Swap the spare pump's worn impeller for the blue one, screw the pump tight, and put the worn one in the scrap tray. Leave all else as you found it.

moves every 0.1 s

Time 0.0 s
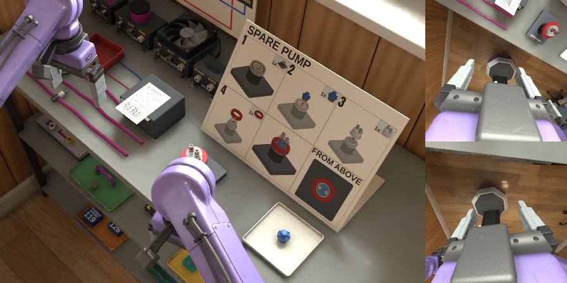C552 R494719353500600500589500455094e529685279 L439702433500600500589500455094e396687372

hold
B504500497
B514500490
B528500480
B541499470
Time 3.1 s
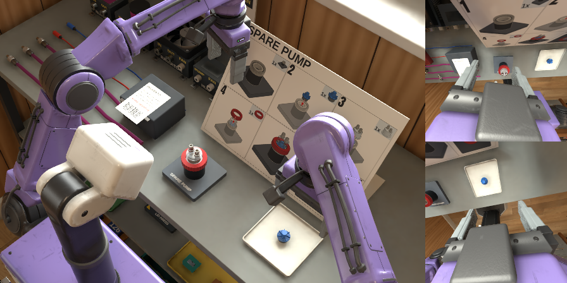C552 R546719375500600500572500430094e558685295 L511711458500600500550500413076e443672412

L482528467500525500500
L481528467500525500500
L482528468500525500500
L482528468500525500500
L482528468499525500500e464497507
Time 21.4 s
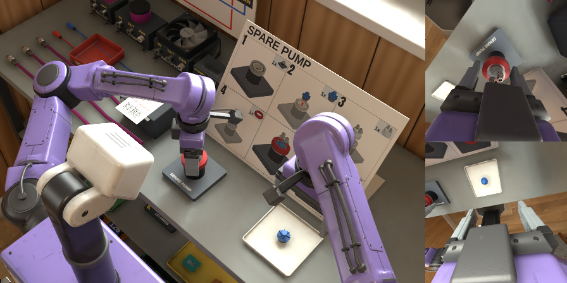C552 R546719375500600500572500430094e557685295 L495754430500600500512500599069e420725459

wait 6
L500500500500500500460
L500500500500500500460
L500500500500500500460
hold
hold
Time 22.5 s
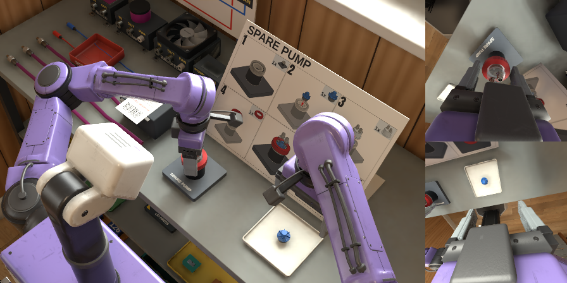C552 R546719375500600500572500430094e558685295 L495754430500600500516500599060e421726459

hold
L500500499500500500490
L500500499500500500490
L500500499500493500490
L500500499500480500500
L500500499500463500500
L500500499500447500500e493482497
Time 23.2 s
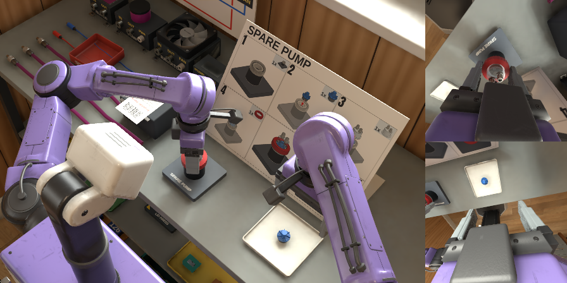C552 R546719375500600500572500430094e558685295 L495754430500600500502500600059e420724459

L499500499500435500500
L499500499500428500500e492478495
L499500499500425500500
L499500499500424500500
L500500499500424500500e494477493
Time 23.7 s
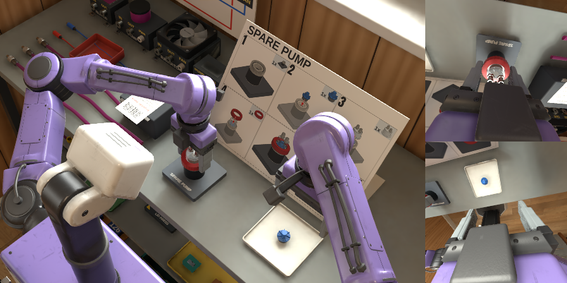C552 R546719375500600500572500430094e557685295 L495754430500600500424500565059e417716457

L500500499500424500500
L500500499500424500500
L500500499500424500500e495478491
L499500499500424500500
L499500499500424500500
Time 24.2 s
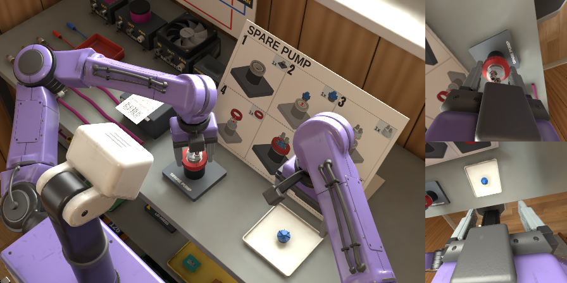C552 R546719375500600500572500430094e557685295 L495754430500600501404500472059e415707453

L499500499500424500500e495478489
L500500499500424500500
L500500499500424500500
L500500499500424500500e496476486
L500500499500424500500
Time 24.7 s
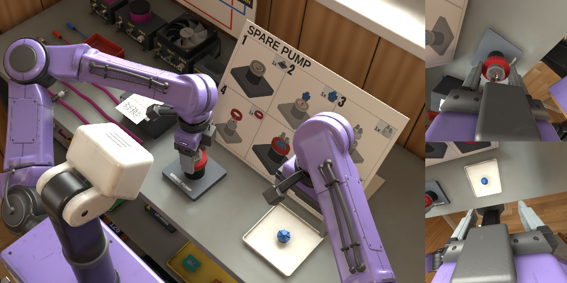C552 R546719375500600500572500430094e557685295 L495754430500600500469500405059e414698449

L500500499500424500500e497477485
L500500499500424500500
L500500499500423500500
L500500499500423500500e499473478
L500500499500423500500
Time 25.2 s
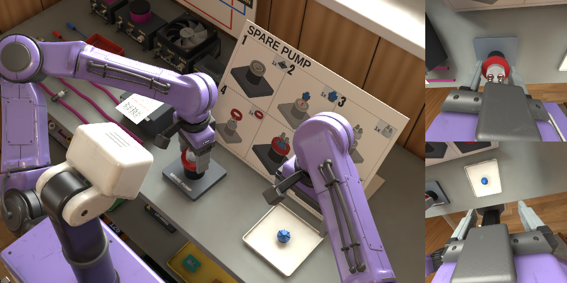C552 R546719375500600500572500430094e558685295 L495754430500600500562500422059e413688442

L500500499500424500500e501474474
L500500499500424500500
L500500499500424500500e504473468
L500500499500424500500
L500500499500428500500e507474466
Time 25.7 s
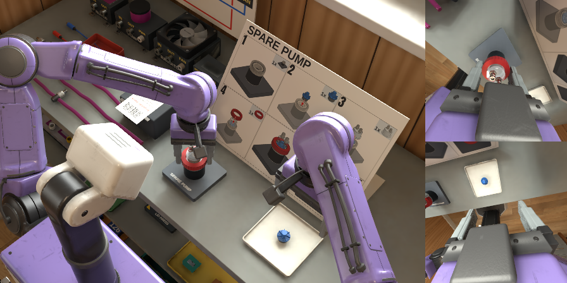C552 R546719375500600500572500430094e557685295 L495754430500600500600500508059e414678431

L500500499500435500500
L500500500500450500500
L500500500500468500500
hold
hold
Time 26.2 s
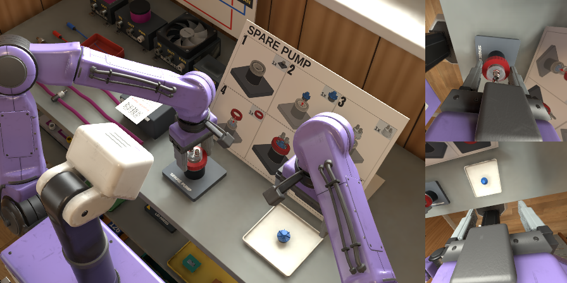C552 R546719375500600500572500430094e558684295 L495754430500600500576500565059e416672421

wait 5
L500501499
hold
hold
hold
L500501499500500500510
hold
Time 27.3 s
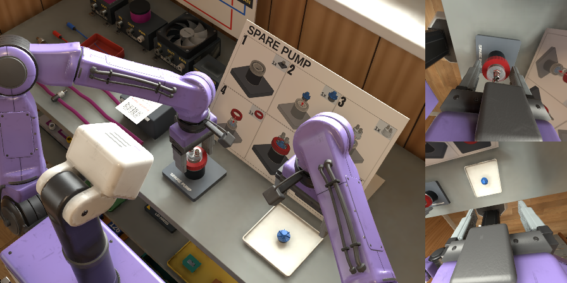C552 R546719375500600500572500430094e558684295 L495754430500600500575500566069e416671421

hold
hold
L499500501500507500500e498504506
L500500501500519500500
L500500500500536500500e493514523
L500500500500553500500
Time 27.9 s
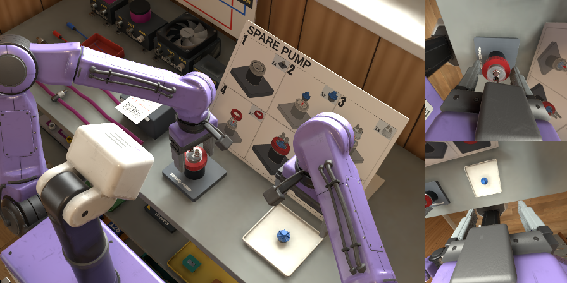C552 R546719375500600500572500430094e557685295 L495754430500600500584500555069e416673424

L500500500500565500500e492524535
L500500500500572500500
L500500500500574500500e494529534
L500500500500575500500
L500500500500575500500e497530530
